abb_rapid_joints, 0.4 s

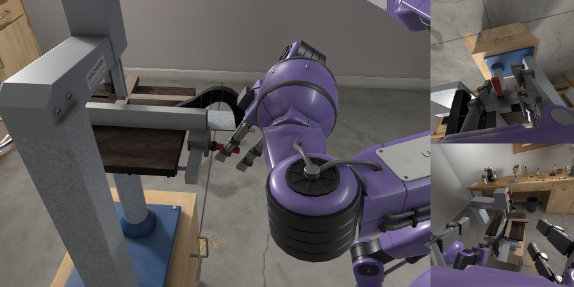R joints 66 82 29 133 -90 94 65, 465 -224 1395, 84 34 -42, 18 -91 -38, 128. L joints 97 45 -71 123 -127 96 -83, 528 -23 977, 48 0 -88, -1 100 0, 50. Torso joints 452. Camera 515 573 1492, 7 -76 -64, -100 -9 -1
T_ROB_R: MoveAbsJ [66.5,82.2,28.6,133.4,-90.2,93.8,65.2], vmax, fine, tool0;
T_ROB_R: g_MoveTo 127.9;
T_ROB_L: MoveAbsJ [97.3,44.8,-71.1,123.3,-127.3,95.9,-82.6], vmax, fine, tool0;
T_ROB_L: g_MoveTo 49.9;
Set_torso [452.1];

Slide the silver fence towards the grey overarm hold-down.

T_ROB_R: MoveAbsJ [66.6,82.3,28.4,133.4,-90.2,93.7,65.3], vmax, fine, tool0;
T_ROB_L: MoveAbsJ [96.2,48.3,-70.7,125.5,-127.2,94.8,-83.6], vmax, fine, tool0;
